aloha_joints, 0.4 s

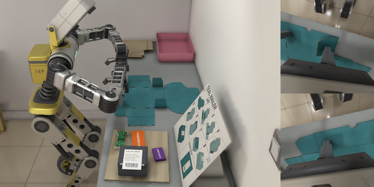R joints 74 33 -86 119 -104 93 -95, 348 -86 15, 0 0 -100, 2 100 0, 0. L joints 81 44 -88 122 86 -77 76, 353 89 45, -1 -23 -97, 2 97 -23, 0. Torso joints 331. Base. Camera 381 -1558 1001, 4 85 -53, 100 -5 0
[1.412, 0.772, -1.529, 2.133, 1.494, -1.345, 1.332, 0.00, 1.299, 0.584, -1.497, 2.070, -1.809, 1.615, -1.652, 0.00, 0.331, 0.000, 0.000, 0.000]

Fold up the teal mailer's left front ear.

[1.384, 0.669, -1.602, 2.080, 1.403, -1.342, 1.394, 0.00, 1.325, 0.705, -1.462, 2.127, -1.756, 1.626, -1.720, 0.00, 0.331, 0.000, 0.000, 0.000]
